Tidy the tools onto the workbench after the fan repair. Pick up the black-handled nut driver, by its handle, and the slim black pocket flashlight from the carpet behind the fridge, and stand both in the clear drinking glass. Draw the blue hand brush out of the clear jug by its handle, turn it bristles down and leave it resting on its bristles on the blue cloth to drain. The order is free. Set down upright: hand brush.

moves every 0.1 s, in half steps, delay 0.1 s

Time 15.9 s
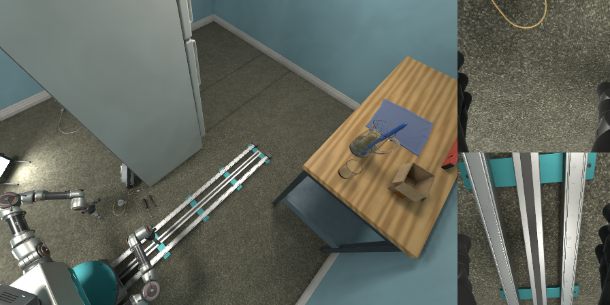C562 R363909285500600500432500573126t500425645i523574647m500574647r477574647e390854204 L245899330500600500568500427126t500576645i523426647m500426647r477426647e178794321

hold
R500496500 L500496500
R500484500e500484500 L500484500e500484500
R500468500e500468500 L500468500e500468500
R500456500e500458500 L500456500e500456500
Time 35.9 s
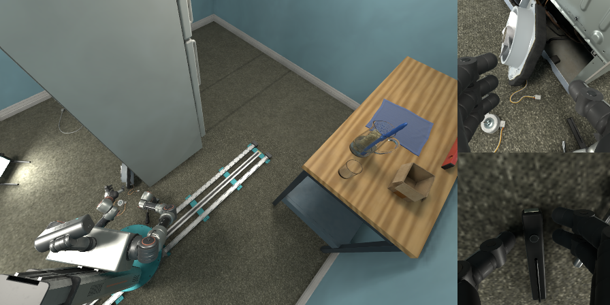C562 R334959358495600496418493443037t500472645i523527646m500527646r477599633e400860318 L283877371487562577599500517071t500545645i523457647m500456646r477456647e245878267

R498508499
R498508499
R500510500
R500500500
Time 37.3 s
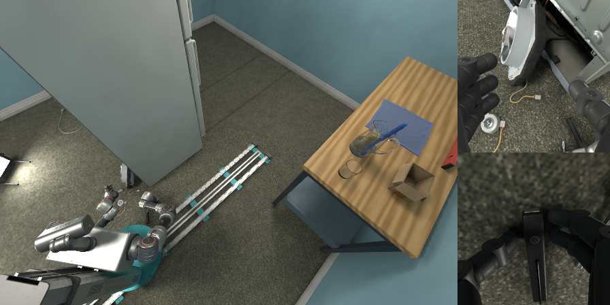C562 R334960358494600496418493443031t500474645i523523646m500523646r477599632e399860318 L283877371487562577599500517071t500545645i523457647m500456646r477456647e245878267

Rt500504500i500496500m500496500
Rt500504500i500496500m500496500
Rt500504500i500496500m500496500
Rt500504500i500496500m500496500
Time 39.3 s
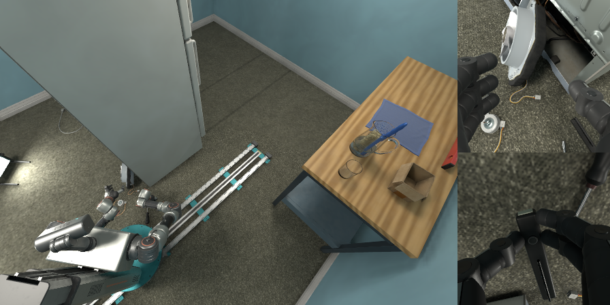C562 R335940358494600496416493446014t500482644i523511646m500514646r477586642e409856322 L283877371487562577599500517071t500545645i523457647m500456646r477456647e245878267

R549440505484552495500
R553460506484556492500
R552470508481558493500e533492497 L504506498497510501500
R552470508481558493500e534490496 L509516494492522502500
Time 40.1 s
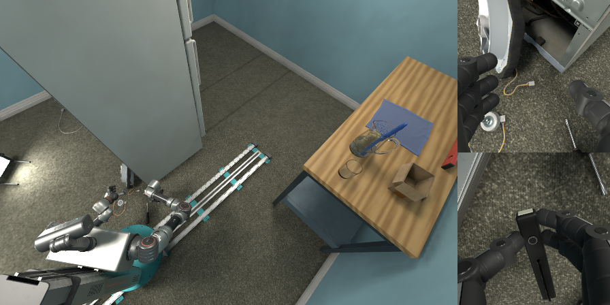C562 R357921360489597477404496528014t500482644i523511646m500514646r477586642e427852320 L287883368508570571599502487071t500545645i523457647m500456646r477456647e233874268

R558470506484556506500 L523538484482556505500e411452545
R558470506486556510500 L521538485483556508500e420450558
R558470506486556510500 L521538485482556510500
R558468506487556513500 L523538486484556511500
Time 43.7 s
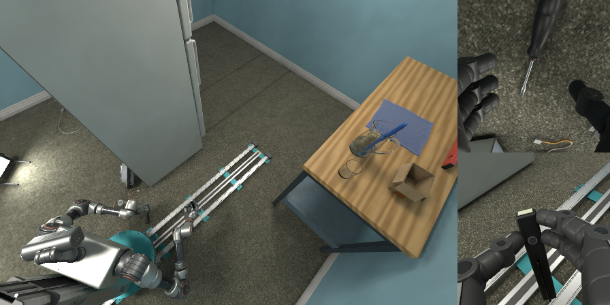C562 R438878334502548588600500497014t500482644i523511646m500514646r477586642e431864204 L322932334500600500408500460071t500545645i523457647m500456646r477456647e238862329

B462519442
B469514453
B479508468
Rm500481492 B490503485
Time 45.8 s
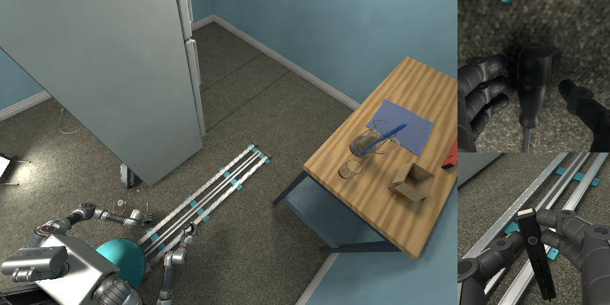C562 R439878298518548586598500480014t500482644i523511646m500514646r477586642e405864168 L324958323500600500403500477050t500535645i523467647m500467646r477467647e246867322

hold
Lt500497500i500503500m500503500r500503500
L500500500t500495500i500505500m500505500r500505500
Lt500495500i500505500r500505500
Lt500495500i500506500m500505500r500505500
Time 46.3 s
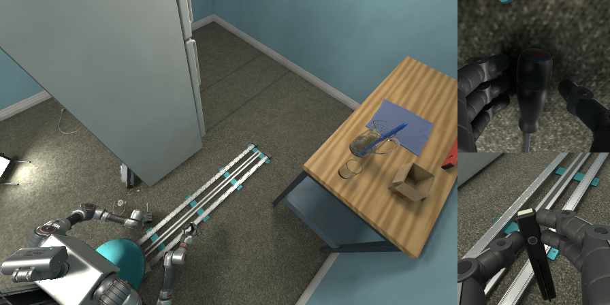C562 R439878298518548586598500480014t500482644i523511646m500514646r477586642e405864168 L324959323500600500403500477047t500534645i523468647m500469647r477469647e246867322

Lt500495500i500506500m500505500r500505500
Ri500487495m500480491 Lt500495500i500506500m500505500r500505500
Lt500494500i500506500m500505500r500505500
Lt500495500i500506500m500505500r500505500
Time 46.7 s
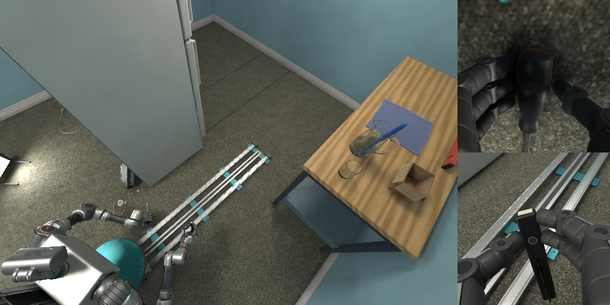C562 R439878298518548586598500480014t500482644i523511646m500514646r477586642e405864168 L324959323500600500403500477036t500528645i523475647m500474647r477475647e246867322

Lt500495500i500506500m500505500r500505500
Lt500499500i500503500m500501500r500505500
Lt500495499i500503499m500502500r500502500
Lt500486495i500507497m500506498r500505498
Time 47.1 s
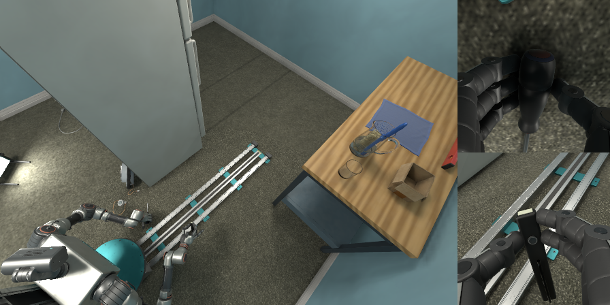C562 R439878298518548586598500480014t500482644i523511646m500514646r477586642e405864168 L324959323500600500403500477030t500525646i523479647m500478647r477479647e246867322

Lt500477491i500511496m500511496r500510496
Lt500475490i500513496m500512496r500512496
Li500513496m500512496r500512496
hold
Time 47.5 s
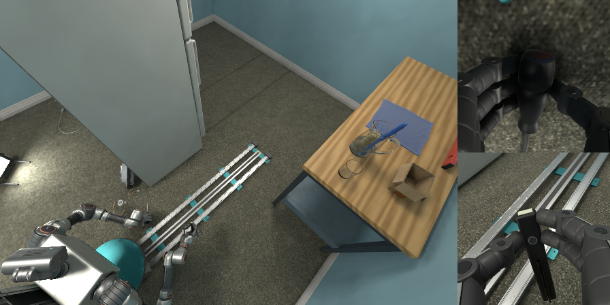C562 R439878298518548586598500480014t500482644i523511646m500514646r477586642e405864168 L324959323500600500403500477027t500523645i523480647m500479646r477480646e246867322

hold
L500470500
L500440500e482482524
L502412501498498499500
L504394505496494500500
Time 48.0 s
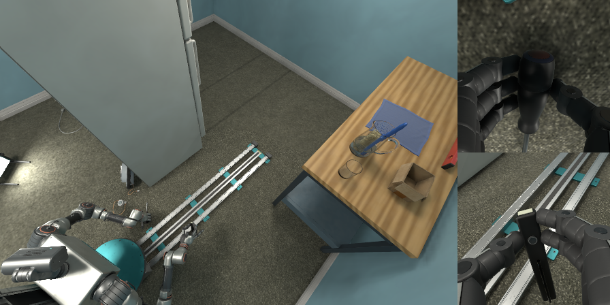C562 R439878298518548586598500480014t500482644i523511646m500514646r477586642e405864168 L324952323500600500403500477026t500523645i523480647m500479646r477480646e244865324

L512392508489478495500
L518402512482464491500
L522422514478454490500
L525438516476450489500
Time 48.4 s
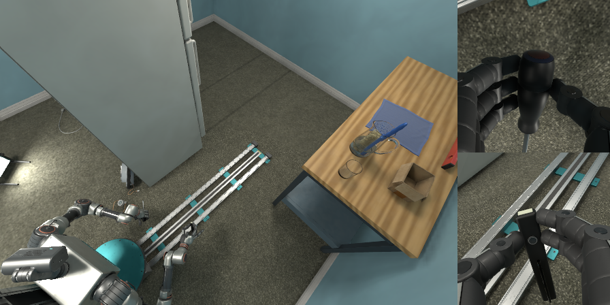C562 R439878298518548586598500480014t500482644i523511646m500514646r477586642e405864168 L327930324505600493407502462026t500523645i523480647m500479646r477480646e239861329

L524444515478450486500
L524446515480450483500e478496498
L525448514481450481500
L525446514482450479500
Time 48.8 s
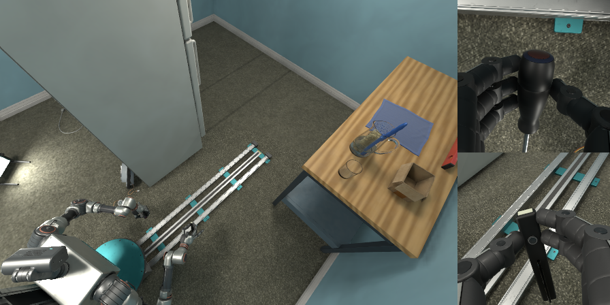C562 R439878298518548586598500480014t500482644i523511646m500514646r477586642e405864168 L332917327520596482429502430026t500523645i523480647m500479646r477480646e235860329

L522446514485448479500
L523448512488448478500
L524448511489450476500
L524446511493450474500
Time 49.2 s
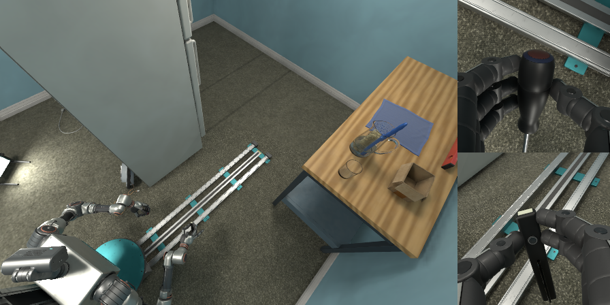C562 R439878298518548586598500480014t500482644i523511646m500514646r477586642e405864168 L338905330543589483461501408026t500523645i523480647m500479646r477480646e230862324

L522448510496450473500
L522448510498450473500
L525448509500448474500
L526448507503448473500
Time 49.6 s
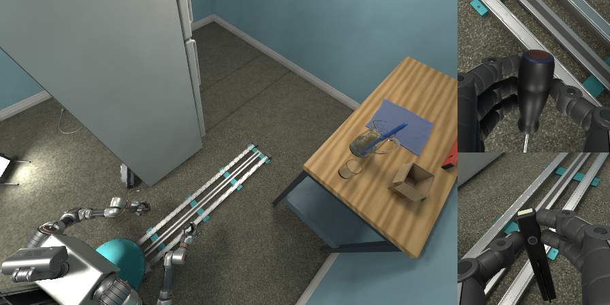C562 R439878298518548586598500480014t500482644i523511646m500514646r477586642e405864168 L344893333563578500499501400026t500523645i523480647m500479646r477480646e227868313

L525448509506448475500
L526448507509450475500
L526450507511452476500
L525456506510456480500e565526406
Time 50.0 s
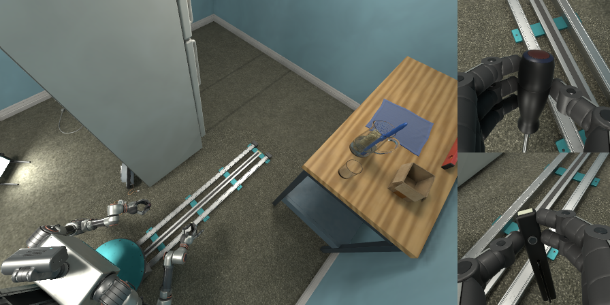C562 R439878298518548586598500480014t500482644i523511646m500514646r477586642e405864168 L349881336571564528537500407026t500523645i523480647m500479646r477480646e235877293

L519466503510464485500e554516428
L514476500507476490500e539508447
L509488501503488495500e523504472
hold
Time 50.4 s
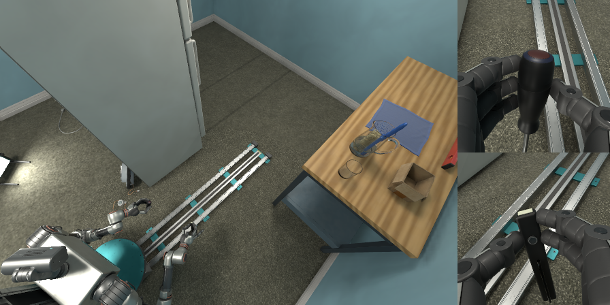C562 R439878298518548586598500480014t500482644i523511646m500514646r477586642e405864168 L353873337568554550560499420026t500523645i523480647m500479646r477480646e246881277

L501500498
hold
hold
hold
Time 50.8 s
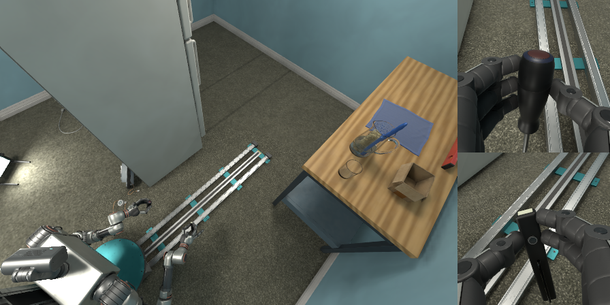C562 R439878298518548586598500480014t500482644i523511646m500514646r477586642e405864168 L354873337567553552561500421026t500523645i523480647m500479646r477480646e247881276

R500498500 L500498500
R500494500 L500492500
R500486500e500486500 L500486500e500486500
R500478500e498476499 L500480500e497476498
R500472500e498470499 L500474500e497468498
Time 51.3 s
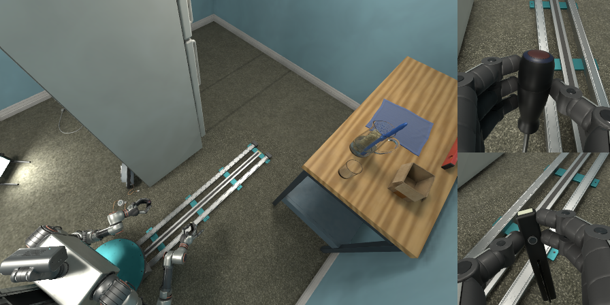C562 R439876298518548586598500480014t500482644i523511646m500514646r477586642e405863168 L354871337567553552561500421026t500523645i523480647m500479646r477480646e247880276

R500468500e500466500 L500468500e498466499
R500460500e500460500 L500460500e500460500
R500454500e500458500 L500454500e502458501
R500450500e503456499 L500448500e503458502
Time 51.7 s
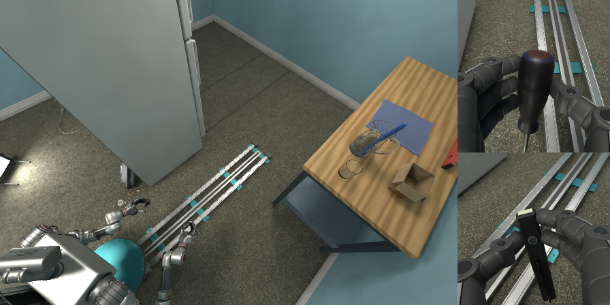C562 R439868298518548586598500480014t500482644i523511646m500514646r477586642e405855168 L354863337567553552561500421026t500523645i523480647m500479646r477480646e247873276

R500450500e504456500 L500448500e503458502
R500452500e503458499 L500452500e502458501
R500458500e500458500 L500458500e498458499
R500458500e500458500 L500458500e498458499
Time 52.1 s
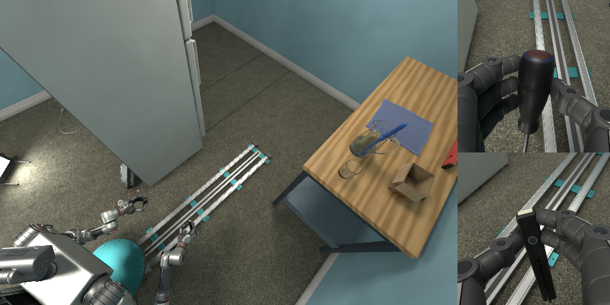C562 R439857298518548586598500480014t500482644i523511646m500514646r477586642e406846168 L354852337567553552561500421026t500523645i523480647m500479646r477480646e248863277

R500456500e500458500 L500458500e498458499
R500456500e500458500 L500456500e500458500
R500460500e500458500 L500460500e498458499
R500460500e500458500 L500460500e498458499
